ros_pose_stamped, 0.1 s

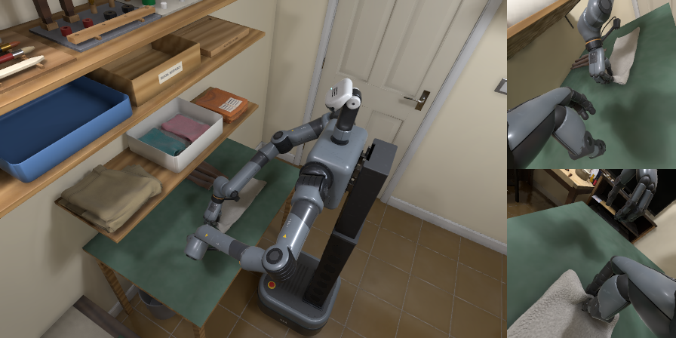R 476 223 19, 0 -8 -100, 5 100 -8, 0, tips 16 29 123, 23 45 123, 6 45 123, -13 48 121. L 418 431 120, -1 -1 -100, -70 72 0, 50, tips 17 -13 124, 27 -80 125, 6 -80 125, -16 -80 121. Base. Camera -58 998 1365, 29 -64 -71, -88 -47 7
right_pose: {position: {x: 0.4757, y: 0.2234, z: 0.0195}, orientation: {x: 0.027, y: 0.999, z: -0.039, w: 0.000}}
right_gripper: {position: 0.0000}
right_thumb: {thumb_x: 0.0161, thumb_y: 0.0288, thumb_z: 0.1235}
right_index: {index_x: 0.0233, index_y: 0.0448, index_z: 0.1229}
right_middle: {middle_x: 0.0056, middle_y: 0.0454, middle_z: 0.1235}
right_ring: {ring_x: -0.0126, ring_y: 0.0480, ring_z: 0.1213}
left_pose: {position: {x: 0.4181, y: 0.4315, z: 0.1198}, orientation: {x: 0.376, y: -0.927, z: 0.002, w: 0.006}}
left_gripper: {position: 0.0505}
left_thumb: {thumb_x: 0.0171, thumb_y: -0.0133, thumb_z: 0.1236}
left_index: {index_x: 0.0266, index_y: -0.0802, index_z: 0.1247}
left_middle: {middle_x: 0.0056, middle_y: -0.0804, middle_z: 0.1247}
left_ring: {ring_x: -0.0155, ring_y: -0.0800, ring_z: 0.1211}
base: {forward: 0.0000, left: 0.0000, turn_left: 0.000}

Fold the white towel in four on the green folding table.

right_pose: {position: {x: 0.4761, y: 0.2178, z: 0.0395}, orientation: {x: 0.027, y: 0.999, z: -0.018, w: 0.003}}
right_thumb: {thumb_x: 0.0212, thumb_y: 0.0642, thumb_z: 0.1092}
right_index: {index_x: 0.0223, index_y: 0.0288, index_z: 0.1148}
right_middle: {middle_x: 0.0056, middle_y: 0.0384, middle_z: 0.1191}
right_ring: {ring_x: -0.0122, ring_y: 0.0480, ring_z: 0.1213}
left_pose: {position: {x: 0.4188, y: 0.4321, z: 0.1191}, orientation: {x: 0.376, y: -0.927, z: 0.002, w: 0.007}}
left_gripper: {position: 0.0503}
left_thumb: {thumb_x: 0.0171, thumb_y: -0.0134, thumb_z: 0.1236}
left_index: {index_x: 0.0264, index_y: -0.0800, index_z: 0.1247}
left_ring: {ring_x: -0.0151, ring_y: -0.0795, ring_z: 0.1215}
base: {forward: 0.0000, left: 0.0000, turn_left: 0.001}
